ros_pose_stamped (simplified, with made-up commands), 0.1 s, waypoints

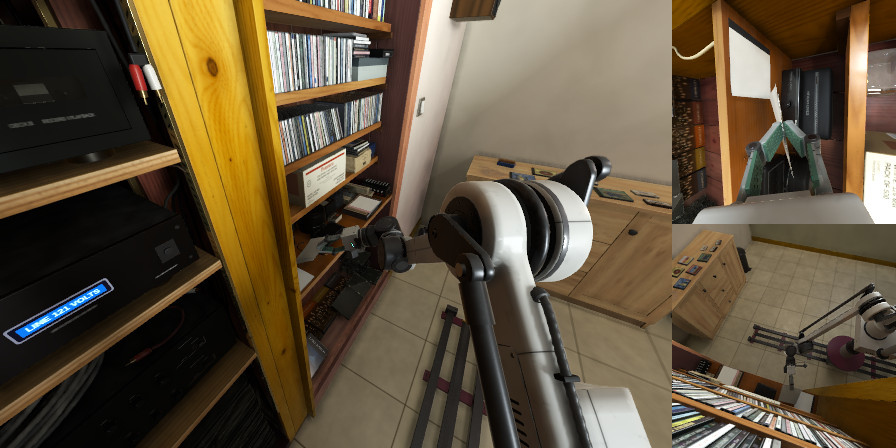R 587 631 907, -30 86 -42, -14 40 91, 2. Base. Camera 56 246 1464, 70 43 -57, 52 -86 0
pose: {position: {x: 0.5870, y: 0.6310, z: 0.9071}, orientation: {x: 0.139, y: -0.831, z: -0.530, w: 0.089}}
gripper: {position: 0.0025}
base: {forward: 0.0000, left: 0.0000, turn_left: 0.000}

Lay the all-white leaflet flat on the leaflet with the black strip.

pose: {position: {x: 0.5133, y: 0.6365, z: 0.9070}, orientation: {x: 0.142, y: -0.831, z: -0.530, w: 0.091}}
gripper: {position: 0.0000}
base: {forward: -0.0001, left: 0.0000, turn_left: 0.000}
